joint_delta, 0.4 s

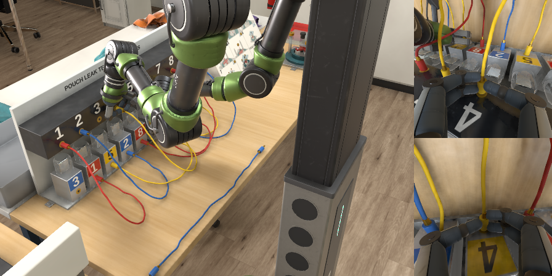R joints -10 8 70 -36 -70 -69, 558 -180 27, 27 16 -95, -11 98 14, 5, tips 0 -10 125, 12 12 130, -12 13 131. L joints -27 19 86 -22 -101 -64, 573 -25 203, 23 -38 -90, 6 93 -37, 4, tips 0 9 125, 12 -11 131, -12 -13 131. Torso joints 827. Base. Camera -337 855 971, 45 -68 -58, -84 -53 -2

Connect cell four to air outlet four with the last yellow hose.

R505536454499511504495t500520485i500480487m500479485 L510526460502518500496t500480484i500520486m500522485 B500500500
